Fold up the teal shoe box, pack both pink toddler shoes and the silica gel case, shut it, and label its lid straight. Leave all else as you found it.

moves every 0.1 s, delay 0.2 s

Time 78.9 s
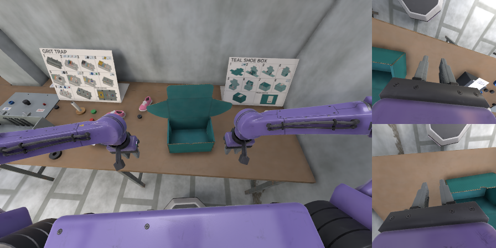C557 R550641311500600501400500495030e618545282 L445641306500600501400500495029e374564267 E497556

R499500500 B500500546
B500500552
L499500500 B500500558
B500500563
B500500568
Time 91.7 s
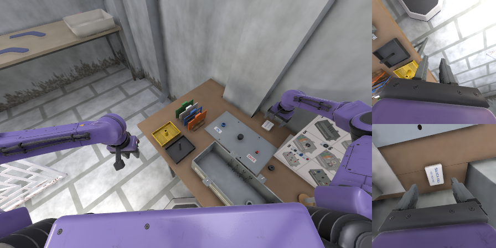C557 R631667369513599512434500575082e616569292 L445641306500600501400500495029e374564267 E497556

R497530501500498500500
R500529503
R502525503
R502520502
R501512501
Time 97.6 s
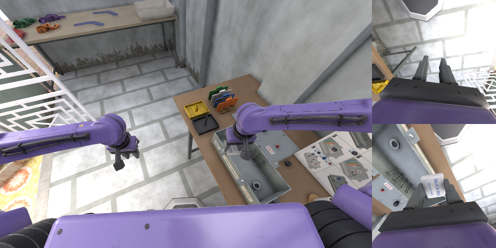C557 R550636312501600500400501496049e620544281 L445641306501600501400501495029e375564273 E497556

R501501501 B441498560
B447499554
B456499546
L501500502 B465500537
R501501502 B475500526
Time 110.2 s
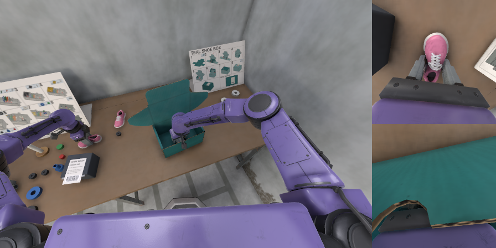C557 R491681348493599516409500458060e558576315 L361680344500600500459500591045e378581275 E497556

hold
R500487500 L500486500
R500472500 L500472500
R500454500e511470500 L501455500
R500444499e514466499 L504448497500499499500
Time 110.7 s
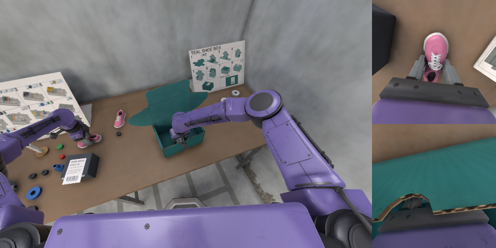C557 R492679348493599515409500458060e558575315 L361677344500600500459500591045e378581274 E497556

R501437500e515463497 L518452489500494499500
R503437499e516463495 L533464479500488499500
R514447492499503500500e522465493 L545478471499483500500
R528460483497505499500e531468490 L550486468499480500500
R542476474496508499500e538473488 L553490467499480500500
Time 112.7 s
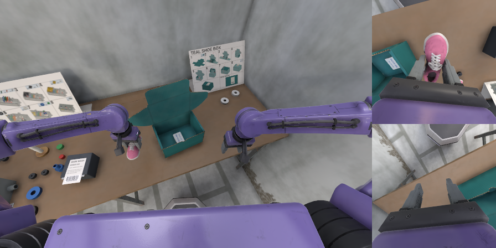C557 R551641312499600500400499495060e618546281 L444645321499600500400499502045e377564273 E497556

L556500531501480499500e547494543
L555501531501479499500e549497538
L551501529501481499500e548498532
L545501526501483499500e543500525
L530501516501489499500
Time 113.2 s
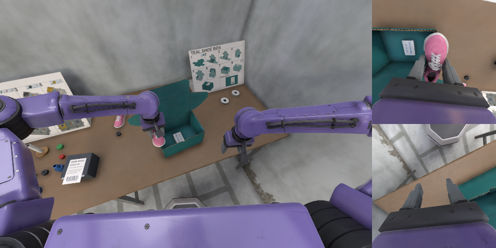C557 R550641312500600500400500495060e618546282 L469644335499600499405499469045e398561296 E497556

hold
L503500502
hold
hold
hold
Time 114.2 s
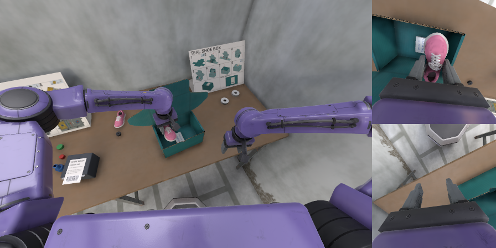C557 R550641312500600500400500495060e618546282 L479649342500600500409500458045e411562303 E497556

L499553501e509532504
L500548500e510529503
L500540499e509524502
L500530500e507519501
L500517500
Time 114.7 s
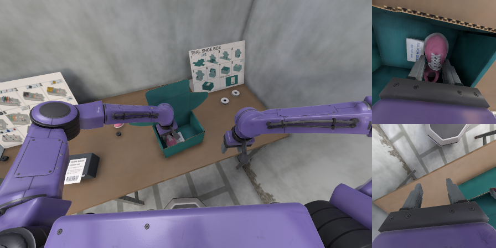C557 R550641312500600500400500495060e618546282 L478673343500600500409499458045e415575305 E497556

L500507500500501500511
hold
L500500500500500500500
hold
hold
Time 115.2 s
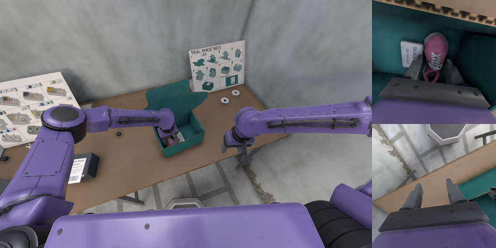C557 R550640312500600500400500495060e618546282 L478678343500600500409500458056e417580306 E497556

hold
L500486500
L500472500
L500454500e489474498
L500446499e488470496
L500439499e488468495
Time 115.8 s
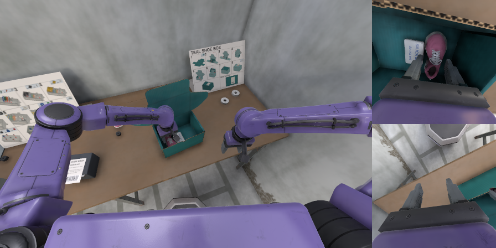C557 R550640312500600500400500495060e618546282 L478672343500600500409500458056e416577305 E497556

R500500500 L497440498e487468493
L483455489500501500500
L467472480501503501500
L454491471502504501500e456489472
L448500468503504501526e452498466
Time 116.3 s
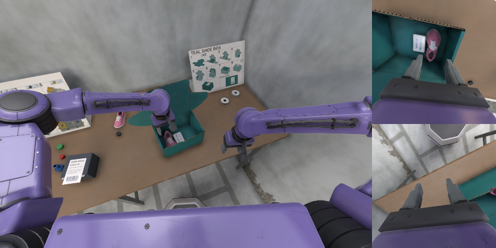C557 R550641312500600500400500495060e618546282 L475648341500600501409501459056e408563302 E497556

L446506466503504501500e452505461
L447507466502505501500e452507455
L447507466502505502500e455510450
L446507467502504502500
L444508474503504502500
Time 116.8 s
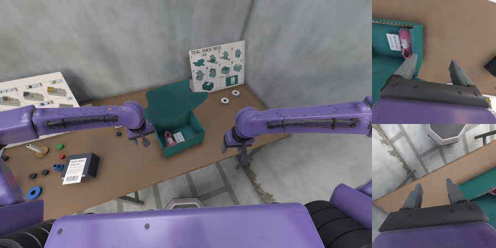C557 R551641312500600500400500495060e618546282 L451648327500600506406502466082e387562286 E497556

L442508484503505501500
L444509503503506502500
L449509523504506502500
L457509541504505502500
L464508551503504502500
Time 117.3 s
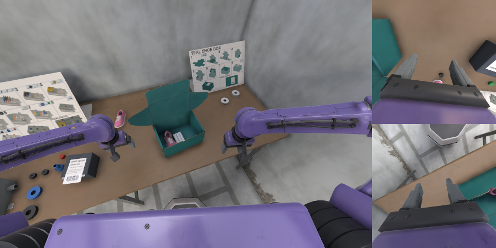C557 R551641312500600500400500495060e619546282 L426651321498599512404502473082e371568260 E497556

L469506556503504502500e508499524
L471506557503504501500
L473506557504504501500
L475506559504504501500
L477506559504505501500
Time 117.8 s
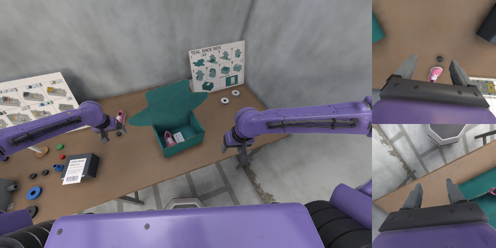C557 R550641312500600500400500495060e618546282 L410655344498599517402501480082e373568266 E497556

L478507560504505501500e522509535
L479510559504504501500e525514535
L481515554504503501500e529520535
L487522540503502501500e527521529
L493527524e521522519
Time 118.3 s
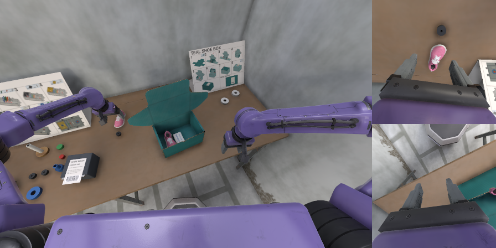C557 R551641312500600500400500495060e618546282 L399659371498598521401501487082e383571282 E497556

L498521511e513513510
Le505506503
L500502500
L500501499501500500500
hold
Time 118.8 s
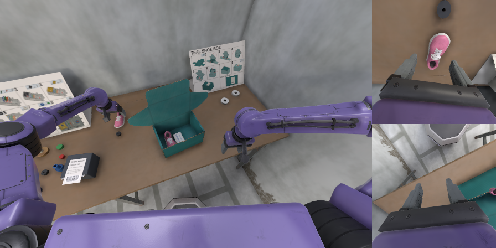C557 R551641312500600500400500495060e618546282 L397667380498597523401500489082e392578291 E497556

hold
L497513503500508500500
L494525506500515500500
L494533507500514500500
L497530507
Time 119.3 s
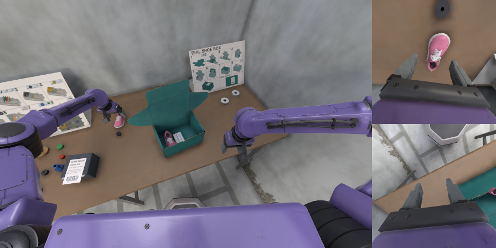C557 R550641312500600500400500495060e618546282 L396669381499597524400500494082e392579291 E497556

L500519505
hold
hold
L500500499500500501482
hold
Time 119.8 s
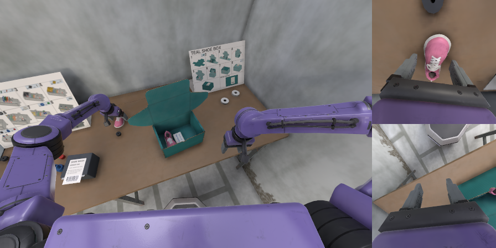C557 R550641312500600500400500495060e618546282 L395679383501597524400500504082e399588295 E497556

L500500500500500500500
hold
L500499500500500500460
L500500500500500500460
L500500500500500500490
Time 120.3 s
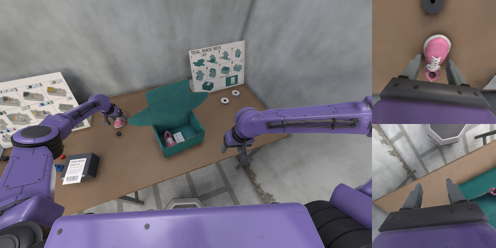C557 R551641312500600500400500495060e618546282 L395679383501597524400500504049e399588295 E497556

L500500500500500500490
L500500500500500500490
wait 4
L500487497
L500473493
L499455489e471470482
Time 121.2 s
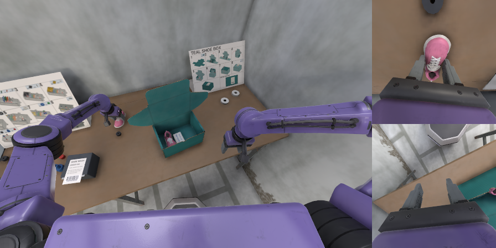C557 R551641312500600500400500495060e618546282 L395679383501597524400500504045e399588295 E497556

L501448483e469468477
L507453471500499500500e466469470
L516466458500497499500e466474464
Re500499500 L522480448499496499500e469481460
L525486445499495499500e474488461
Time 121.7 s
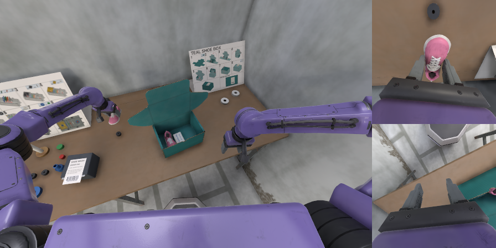C557 R551641312500600500400500495060e618546282 L396661377500597525400499503045e386575286 E497556

L526490443499495500500
L527490443499495500500
L527490443499495500500
L526491443499495500500
L526491443499495500500
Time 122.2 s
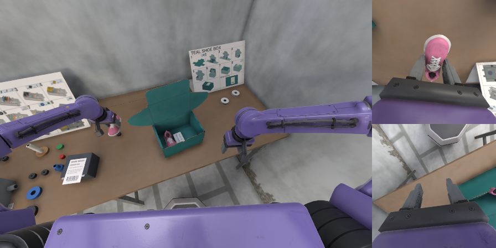C557 R551641312500600500400500495060e618546282 L407654352499597525400500496045e374569268 E497556

L527491443499495500500
L530490445499494500500
L535489451499494499500
L543488467499494500500
L551489485499494500500e509489538
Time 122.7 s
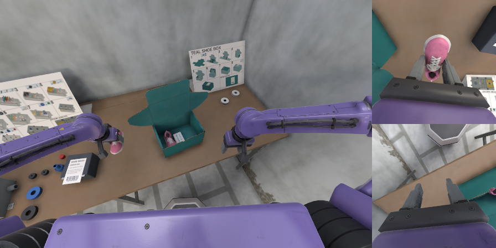C557 R551641312500600500400500495060e618546282 L419649326497597525401500487045e369570252 E497556

L556491506499494500500e520483562
L558493520499494499500e530482570
L557495528500495500500e539483570
L556496529501495500500e544486563
L556498528501495499500e549488556
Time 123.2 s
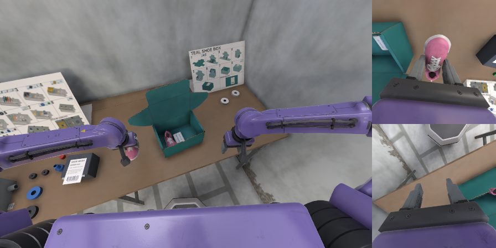C557 R551641312500600500400500495060e618546282 L442645320494597523403500477045e375566269 E497556

L556498528501495499500e551493549
L556500529500495499500e553497543
L556501530500495499500e554501537
L556501530501495499500e554502531
L556500529501495499500e555504526
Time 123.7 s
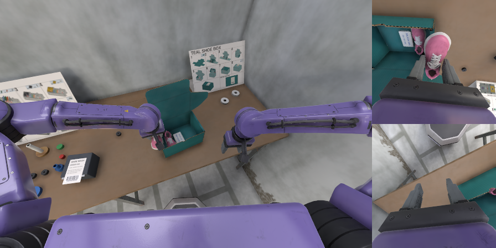C557 R551641312500600500400500495060e618546282 L468644333492597522405499469043e398561296 E497556

L556500529501495499500e558507522
L555500529501495499500e557509517
L551500528501496500500e555510512
L545500524501496500500e548511507
L529500516e532506503
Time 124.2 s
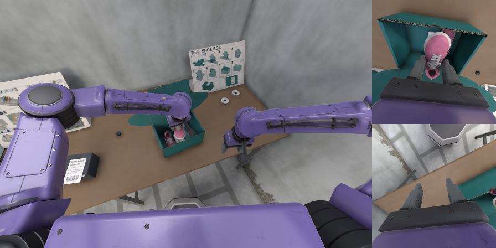C557 R550641312500600500400500495060e618546282 L494644347490597522408499461043e425563308 E497556

L513499507501499499500
hold
hold
hold
L500500501
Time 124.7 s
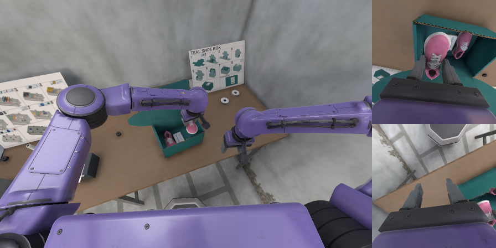C557 R550641312500600500400500495060e618546282 L506645353490597522409500458043e438566309 E497556

hold
L499510503
L496528506
Re500500500 L495544508e506528501
L497552505e507534500
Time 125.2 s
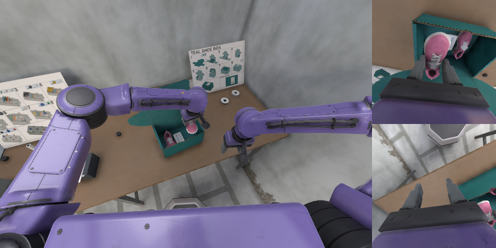C557 R550641312500600500400500495060e618546282 L506645353490597522409500458043e438566309 E497556

L499553502
L500551500
L500543499
L500534499e506522496
L500523499
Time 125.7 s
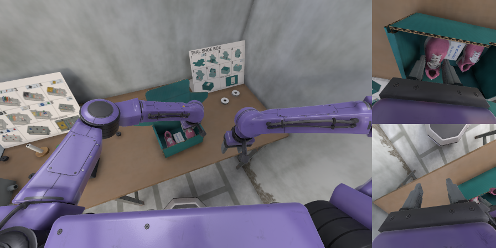C557 R550641312500600500400500495060e618546282 L505668355489597522409499458043e442579309 E497556

hold
L500503501500500500511
hold
L500502500
hold
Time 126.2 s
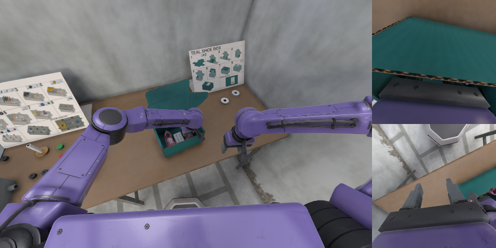C557 R551641312500600500400500495060e618546282 L505677356490597522409500458054e445586308 E497556

hold
hold
hold
L500487500
L500474500
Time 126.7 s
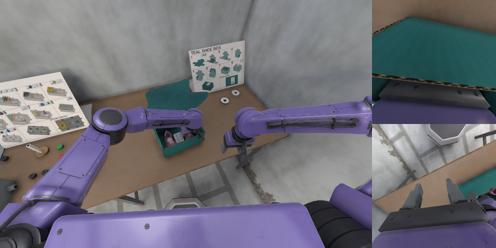C557 R551641312500600500400500495060e618546282 L505678355490597522409500458054e445586308 E497556

L500457501e489474504
L499448500e486470503
L500442500e488467503
L498443498e488468501
L488452490498502500500e477472499
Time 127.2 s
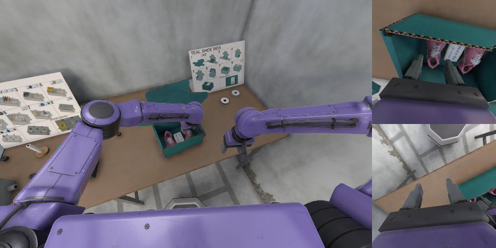C557 R550641312500600500400500495060e618546282 L505665355490597522409500458054e441578309 E497556

L475464480497504499500
L462480470495507499500
L455490464494508499500e447488488
L452496462494509499500e445495484
L453497462494509499500e446496480
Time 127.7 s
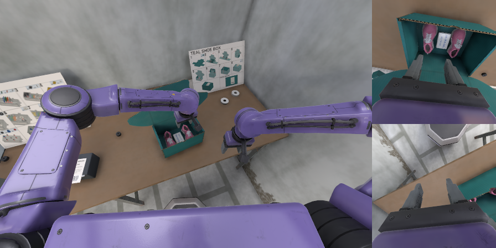C557 R550641312500600500400500495060e618546282 L497645349492598520407500463054e427565308 E497556

L453497461494509500500e447498476
L453498461493509500500
L452498461493509500500
L452498461493508499500
L452498461494508499500e452504457
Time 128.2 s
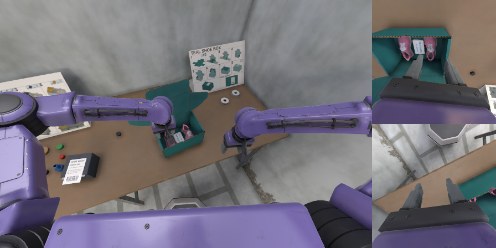C557 R550641312500600500400500495060e618546282 L475643332496599513403499477054e402562298 E497556

L453497461494509499500e454508452
L453497461494509499500e459510448
L456497463494509500500e465509448
L470499474495506500500
hold
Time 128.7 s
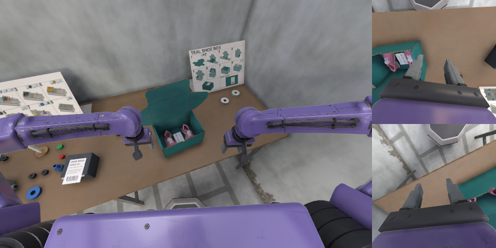C557 R551640312500600500400500495060e618546282 L454641314500600504400501490054e380564278 E497556

L496501498
hold
hold
hold
hold
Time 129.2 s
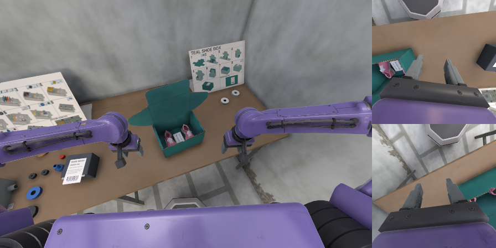C557 R550641312500600500400500495060e618546282 L446641308500600500400500496054e374566268 E497556

L499500499
L499499499
hold
hold
hold
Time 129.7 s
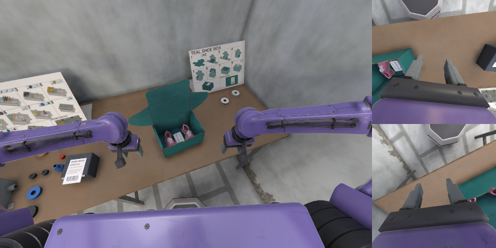C557 R551641312500600500400500495060e618546282 L446641307500600500400500496054e374566268 E497556

B500500501
B498500510
B496500527
L499500499 B493500546
R498499499 B491500558
B489499562
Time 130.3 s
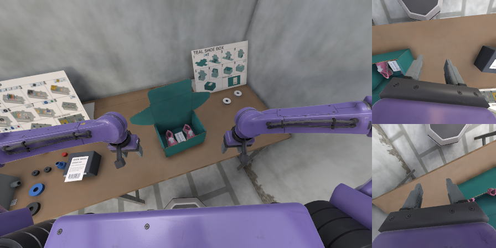C557 R550641312500600500400500495060e618546281 L445641307500600500400500496054e373566267 E497556

L499500499 B490499559
R500500500 B492500549
B495500532
R502501501
L502500502
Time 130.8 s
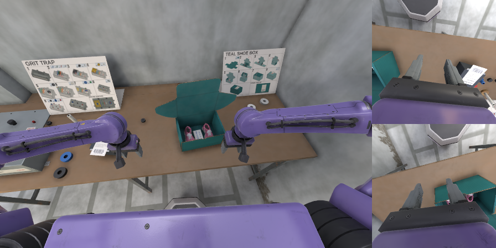C557 R551641312500600500400500495060e618546283 L445641308500600500400500496054e374566268 E497556

hold
hold
hold
L499500499
hold
